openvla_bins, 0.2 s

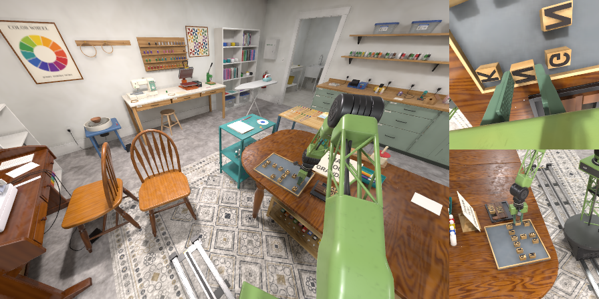R 548 240 1090, 1 80 60, 70 -43 57, 35. Base. Camera 878, 0 -81 -59

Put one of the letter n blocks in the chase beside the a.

146 119 119 128 128 128 54 128 128 128
